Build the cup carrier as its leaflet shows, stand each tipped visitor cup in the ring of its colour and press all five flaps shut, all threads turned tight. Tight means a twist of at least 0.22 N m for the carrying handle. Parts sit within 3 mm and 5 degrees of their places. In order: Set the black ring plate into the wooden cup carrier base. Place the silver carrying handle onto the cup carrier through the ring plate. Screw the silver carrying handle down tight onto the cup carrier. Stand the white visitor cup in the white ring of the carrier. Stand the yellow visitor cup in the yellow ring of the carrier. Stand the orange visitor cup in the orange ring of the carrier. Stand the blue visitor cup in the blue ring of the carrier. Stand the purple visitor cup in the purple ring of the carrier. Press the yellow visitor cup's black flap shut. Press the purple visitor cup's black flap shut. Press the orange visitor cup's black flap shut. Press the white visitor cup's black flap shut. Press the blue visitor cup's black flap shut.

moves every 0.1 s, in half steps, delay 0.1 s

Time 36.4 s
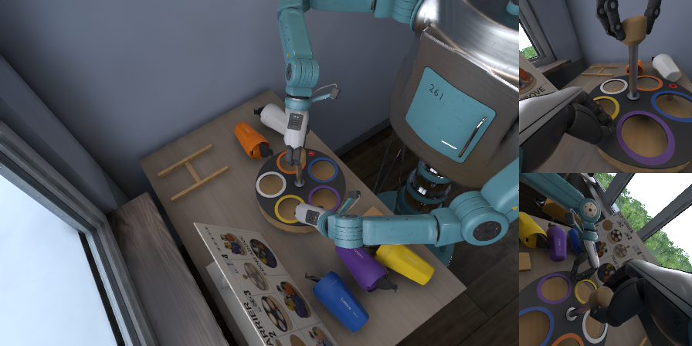C556 R510701390500600501453501412033t517523624i519571625m504570625e514642482 L518736364513587548596501473000t514462624i521452625m505453623e605693334

R499504499500604500500t502533488i501476492
R500504497500604500500
R500504497500604500500
R499504499501604501500e495518398
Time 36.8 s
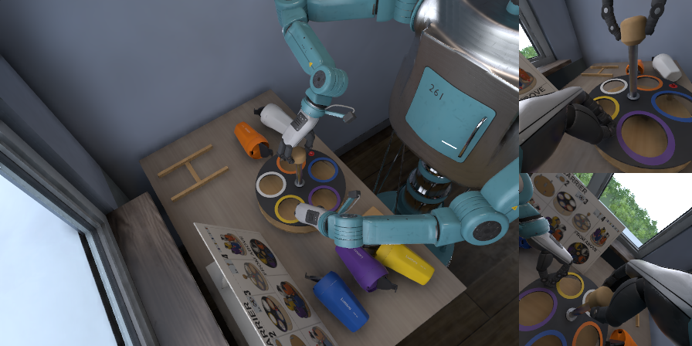C556 R510701390501600500406501466033t516522624i521570625m504570625e511647466 L518736364513587548596501473000t514462624i521452625m505453623e605693334

R500504497503604500500e499490397
R500504497503604500500e505460397
R499504499501604501500e510444405
R499504499501602501500e516442417
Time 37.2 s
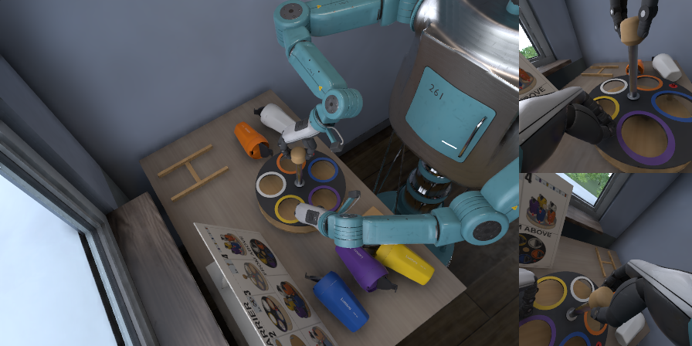C556 R510701390501600499408501540033t515522624i521570625m504570625e512640446 L518736364513587548596501473000t514462624i521452625m505453623e605693334

R499504499500572500500e514460444
hold
R499502499500506500500
hold
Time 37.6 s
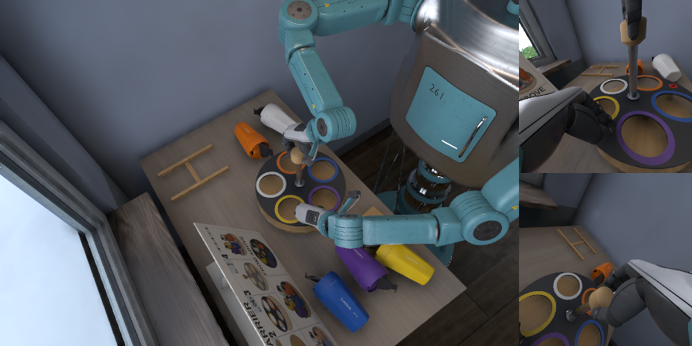C556 R510701390500600499432501573033t515522624i521570625m504570625e513635439 L518736364513587548596501473000t514462624i521452625m505453623e605693334

R499504499t504529491i499479494m501490497
Rt501513497i499491498m500496499
Rt500499500i500501500m500501500
Rt500499500i500501500
Rt500499500i500502500m500502500
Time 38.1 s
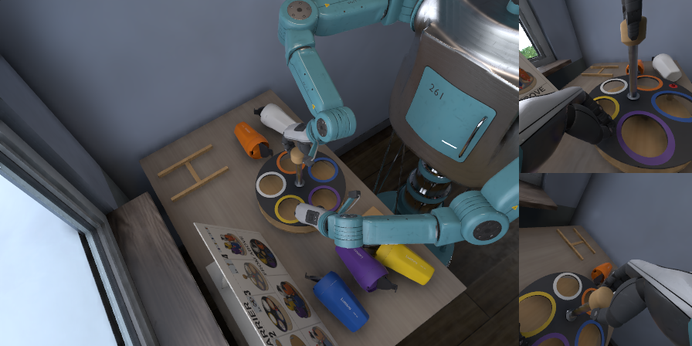C556 R510701390500600499432500573037t514520624i521572625m504571625e513635439 L518736364513587548596501473000t514462624i521452625m505453623e605693334

Rt500499500i500502500m500502500
Rt500496500i500504500m500504500
Rt501491500i500508500m500509500
Rt501493500i500506500m500507500
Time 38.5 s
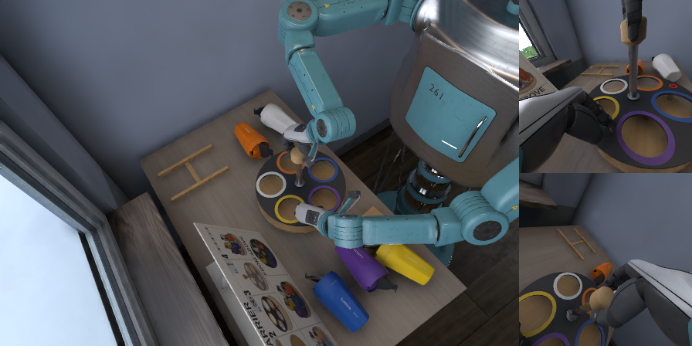C556 R510702390500600499432501573046t514516624i521577625m504577625e513635439 L518736364513587548596501473000t514462624i521452625m505453623e605693334

Rt501497500m500504500
R499500499500498500500
R500500497500466500500e499472513
R500500500500426500500e496458532
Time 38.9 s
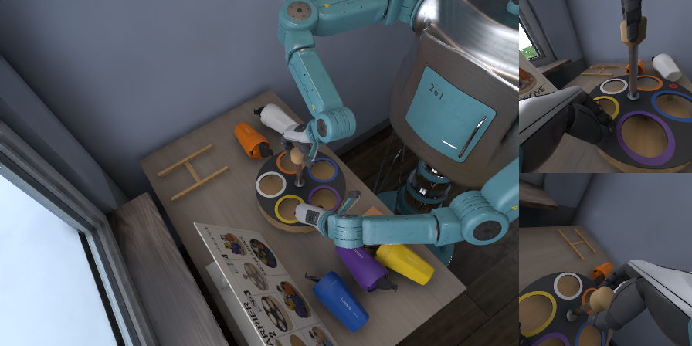C556 R510702390500600499426501567053t515513624i521580625m504580625e513633440 L518736364513587548596501473000t514462624i521452625m505453623e605693334

R500500500500402500500
R501500501500396500500
R500500500500396500500
R501500501500398500500
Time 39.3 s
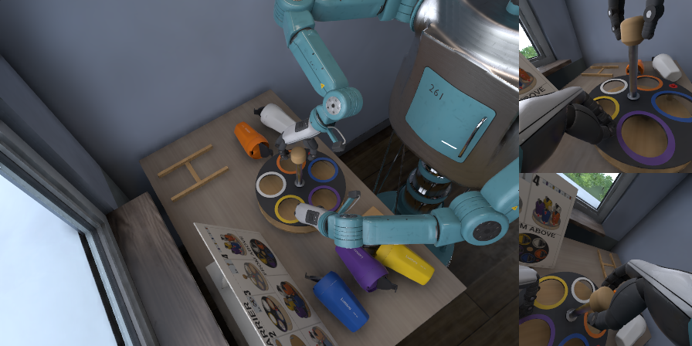C556 R510702390500600500400500499053t515513624i521580625m504580625e511628455 L518736364513587548596501473000t514462624i521452625m505453623e605693334

R501500501499398499500
R500500500499396499500e509494598
R500500500500398500500
R500500500500400500500
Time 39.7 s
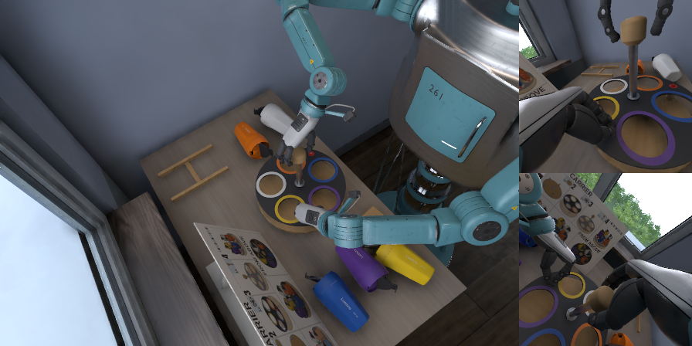C556 R510702390500600501428501430052t515513624i521580625m504580625e513627474 L518736364513587548596501473000t514462624i521452625m505453623e605694334

R499500501499414499500e512488544
R496500501497430497500
R497500500499440499500
R496502499500444500500
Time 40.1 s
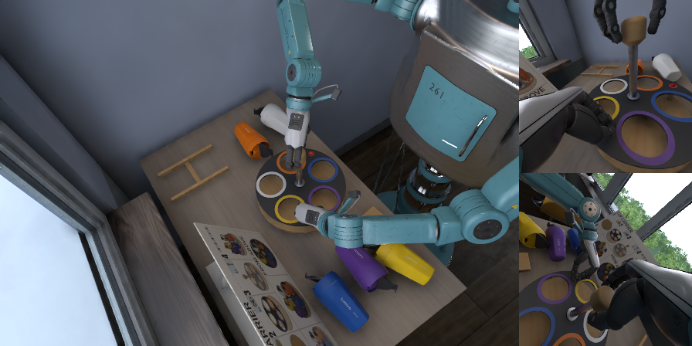C556 R511702390500600500476500403052t515513624i521580625m504580625e515624480 L518736364513587548596501473000t514462624i521452625m505453623e605692334

R496500499500444500500e499514504
R497500500500444500500e494548511
R499500501500444500500e493564507 Le501502499
R499500499500434500500e492570494
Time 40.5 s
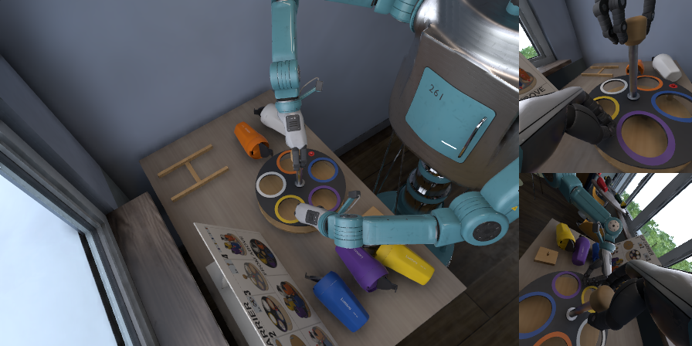C556 R510701390500600500517500401052t515513624i521580625m504580625e514631481 L518736364513587548596501473000t514462624i521452625m505453623e605693334

R499502501500416500500e489568472
R499502501500402500500
R499500499500396500500
R500500497500394500500
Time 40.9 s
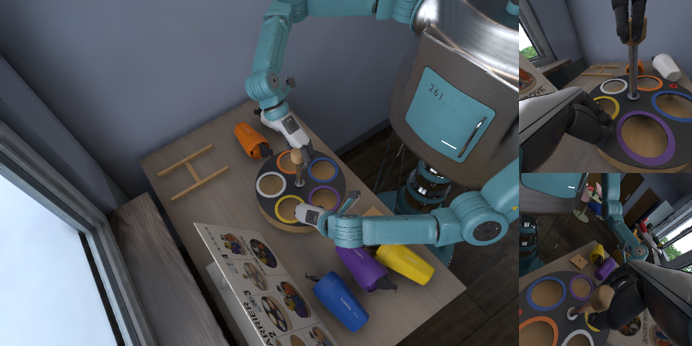C556 R510702391500600500574500433052t515513624i521580625m504580625e511642470 L518736364513587548596501473000t514462624i521452625m505453623e605693334

R499502499500394500500e495506398
R499502499501396501500
R499500499501396501500e509490401
R499502499501394501500
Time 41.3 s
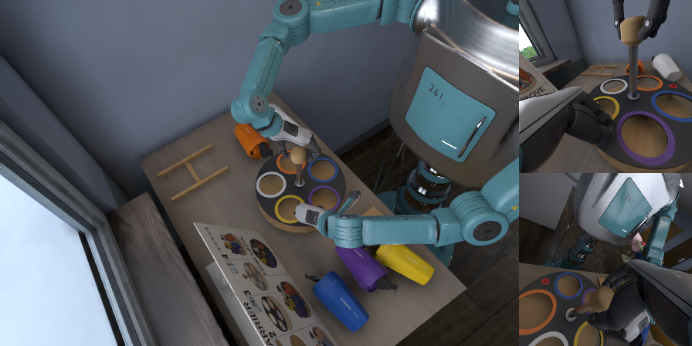C556 R510702391501600499600499504052t515513624i521580625m504580625e511643450 L518736364513587548596501473000t514462624i521452625m505453623e605693334

R496500499501394504500e518486415
R496500499501396504500
R496498499501396504500e517478444
R496500499501414504500e514468460
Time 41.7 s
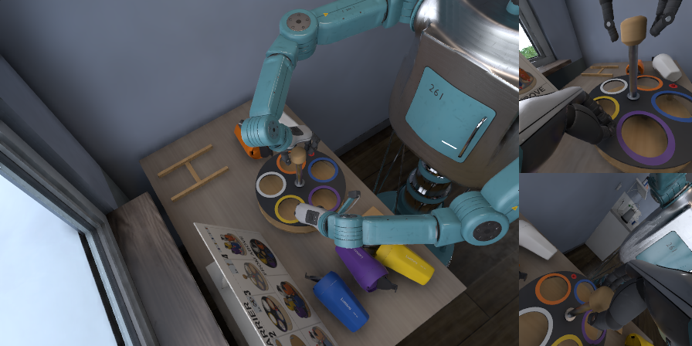C556 R510702390502600499570499572052t515513624i521580625m504580625e515641435 L518736364513587548596501473000t514462624i521452625m505453623e605693334

R496500499501454504500
R497500500
hold
Rt500506500i500495500m500495500
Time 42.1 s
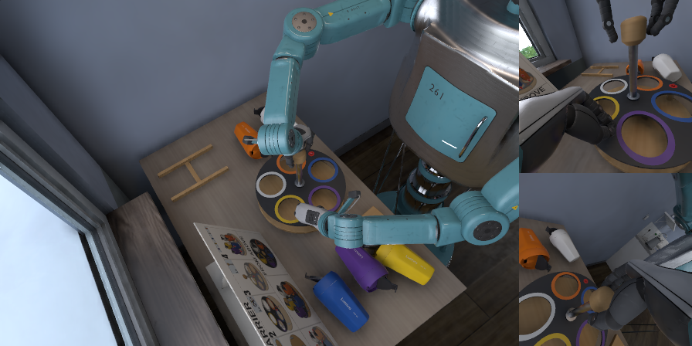C556 R509702390500600500554500584052t515513624i521580625m504580625e516638432 L518736364513587548596501473000t514462624i521452625m505453623e605693334

Rt500512500i500489500m500489500
Rt500512500i500488500m500488500
Rt500507499i500496499m500498499
Rt501518495i500490497m500496498
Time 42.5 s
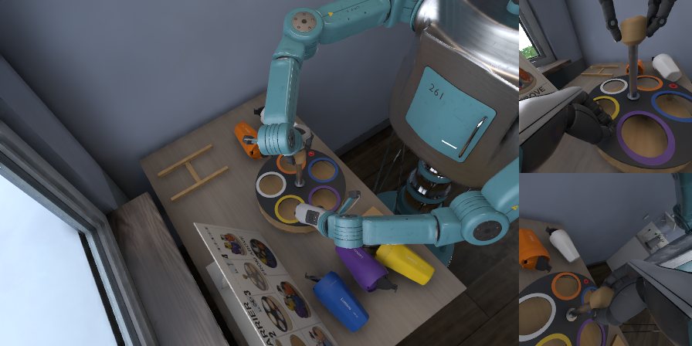C556 R509702390500600500554500584035t515522624i521572625m504573625e516638432 L518736364513587548596501473000t514462624i521452625m505453623e605693334

Rt503531490i500482495m500492497 Li501498500
R500500500500518500500t503533489i499479494m500490497
R501500501500558500500t503533489i499478494m501488497
R501500501500588500500t504533488i499478493e487508538
R501500501499600499500
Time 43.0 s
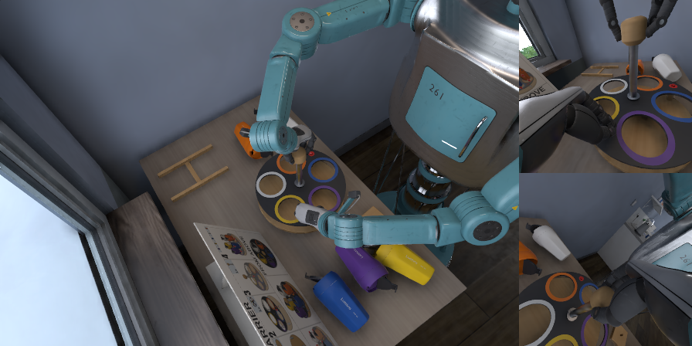C556 R510702390500600500580500560033t515523624i522571625m504572625e514639436 L517736364513587548596501473000t514462624i522452625m505453623e605693334

R500500500499602499500e481506569
R500500500501602499500
R500500500501600499500e488498588
R500502500500600500500
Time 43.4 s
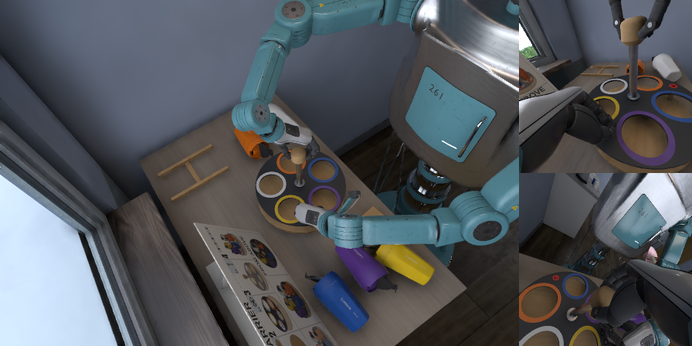C556 R510702391500600500599500489033t515523624i522571625m505572625e511640452 L518736364513587548596501473000t514462624i522452625m505453623e605693334

R500502500500602500500e498488598 Li500498500
R500500497499602499500
R500500497499602501500t504532489i498479494
R499502499499602501500e514472576 Li500498500
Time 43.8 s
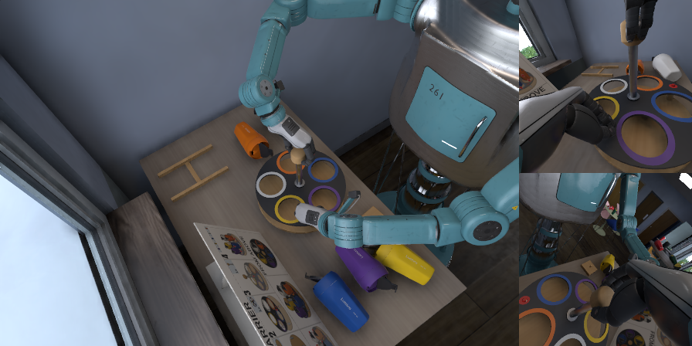C556 R510702391500600501565501424033t515523624i522571625m505572625e511637472 L518736364513587548596501473000t514462624i522452625m505453623e605693334

R499500499499594499500 Li500498500
R499500499499578499500
R497502497500564500500t503531490i499479494e510454516
R499502499500560500500e507462507
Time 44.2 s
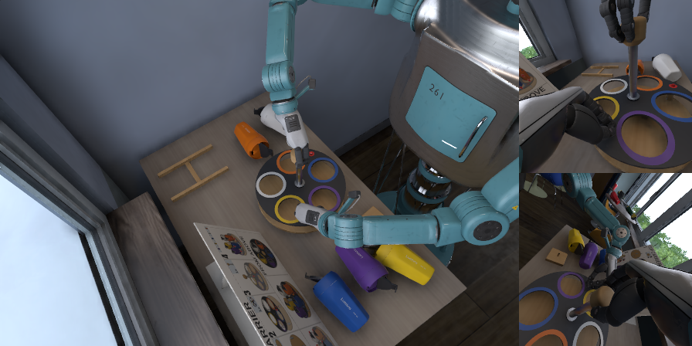C556 R510702390500600500511500401033t516523624i522571625m505572625e514629480 L518736364513587548596501473000t514462624i521452625m505453623e605693334

R499502499500560500500e504494513
R499502499500560500500t503530490i498480494m500490497e500528514 Le501504499
R499502499500562500500i498481494e497546511 Le501500499
R497502497500574500500e494550494
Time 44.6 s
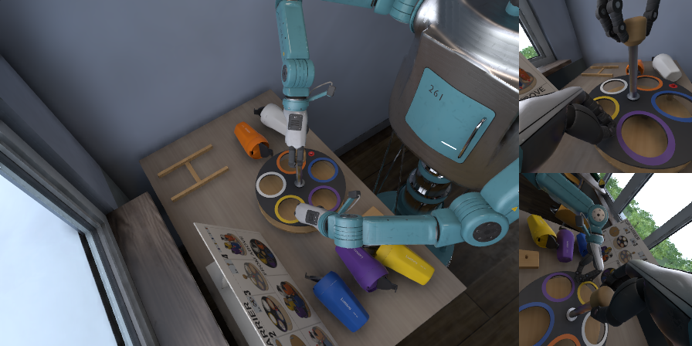C556 R511702390500600500468500405033t516523624i521571625m504571625e514632483 L518736364513587548596501473000t514462624i521452625m505453623e605693333

R496502499500592500500
R496502499500602500500
R496502499500602500500e484510424
R496502499500602500500
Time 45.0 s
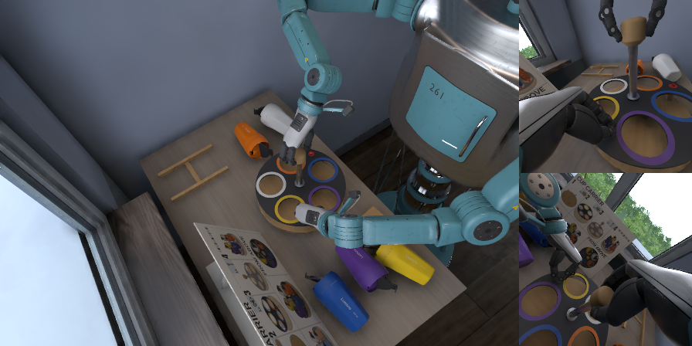C556 R510702390501600500415501448033t516523624i521571625m504571625e511638472 L518736364513587548596501473000t514462624i521452625m505453624e605693333

R496502499500602500500e492498398
R496502499501602501500
R497502500503602500500e505496402
R497502500501602499500e512470407
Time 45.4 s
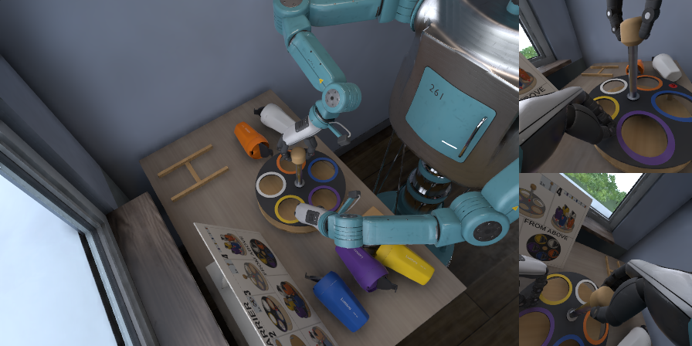C556 R510702390501600499402501520033t516523624i521571625m504571625e511638452 L518736364513587548596501473000t514462624i521452625m505453623e605693333

R496502501503602500500e520442410
R497502503503604500500e525446420
R497500503501602501500e524464431
R499500501500572500500e516478459
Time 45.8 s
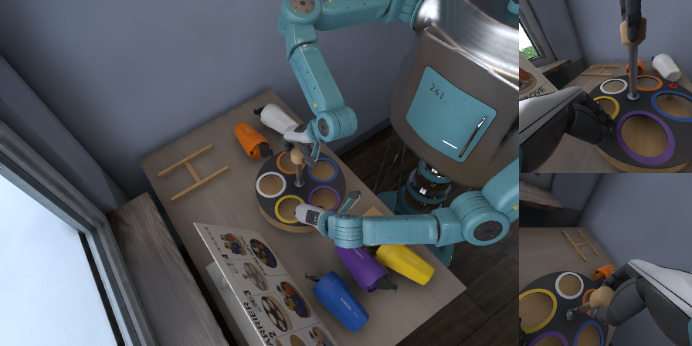C556 R510702390500600500442500581033t516523624i521571625m504571625e515628435 L518736364513587548596501473000t514462624i521452625m505453623e605693333

R499500501500532500500
hold
Rt501531490
Rt501528491i500483495m500492497
Rt500513497i500492498m500496499
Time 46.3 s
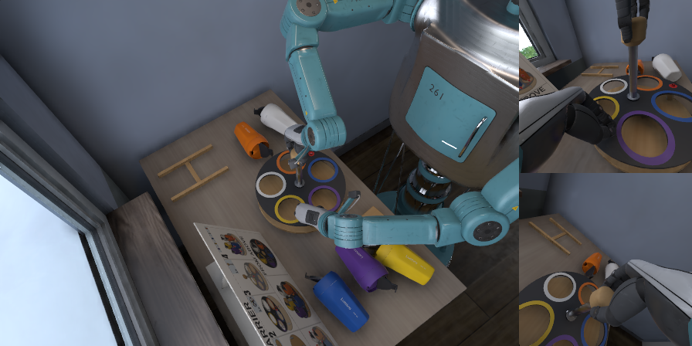C556 R509702390500600500454500589036t517521625i521572625m504571625e516627433 L518736364513587548596501473000t514462624i521452625m505453623e605693333

Rt501500500i499500500m501500500
Rt500499500i499501500m500501500
Rt500499500i500502500m500502500
Rt500499500i500502500m500503500 Li501498500
Rt500497500i500504500m500504500
Rt499491499i500508500m500508500
Rt499493500i500506500m500506500
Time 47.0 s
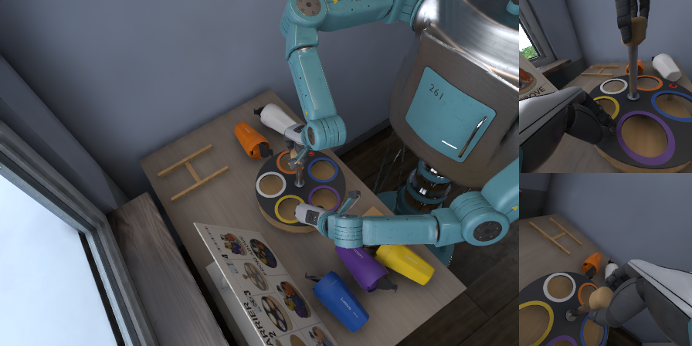C556 R509702390500600500454500589046t516516624i520577625m504577625e516627433 L518736364513587548596501473000t514462624i522452625m505453623e605693333

Rt499496500
R499500499500498500500t499500500
R499500499500468500500
R499500499500428500500t500501500i501500500
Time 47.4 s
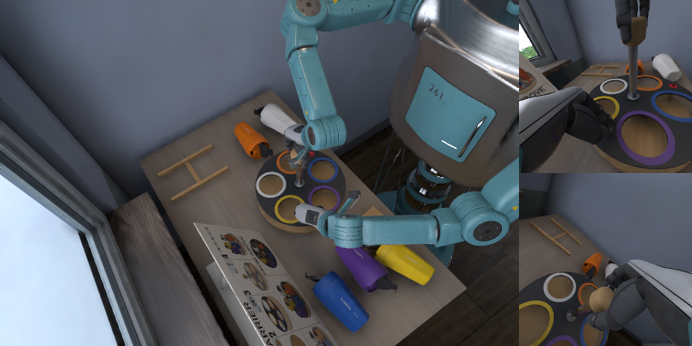C556 R509702390500600500446500584053t515513624i521580625m504580625e516626434 L518736364513587548596501473000t514462624i522452625m505453623e605693333

R500500500500402500500e491470545
R501500499500394500500 Li500498500
R501500499500394500500
R501500499499394499500e490482581
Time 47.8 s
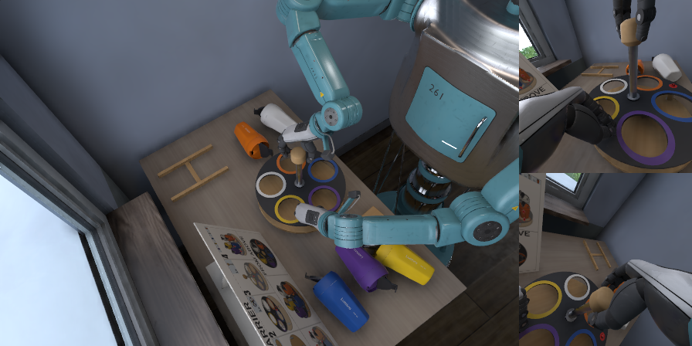C556 R510702390500600500403500525052t515513624i521580625m504580625e514621445 L518736364513587548596501473000t514462624i522452625m505453623e605693333

R500500500499394499500 Li500498500
R501500501499394499500e492508609
R501502501499394499500e496530613
R499502501500394500500
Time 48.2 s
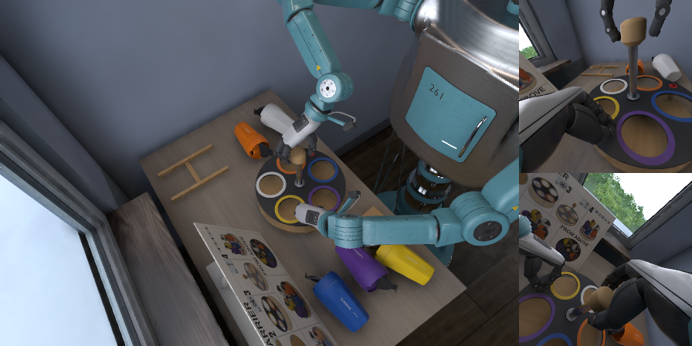C556 R510702390501600501414501449052t515513624i522580625m504580625e513622466 L518736364513587548596501473000t514462624i521452625m505453623e605693333

R499500501499402501500
R499500501499412499500
R497500500499426499500
R494498497497456500500
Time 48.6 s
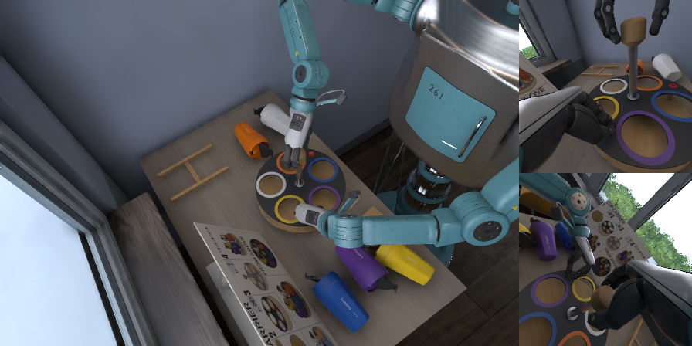C556 R511702390500600501464501407052t515513624i522580625m504580625e515621478 L518736364513587548596501473000t514462624i521452625m505453623e605693333

hold
hold
Rt500504500i500497500m500497500
Rt500509500i500491500m500491500
Rt500512500i500488500m500488500
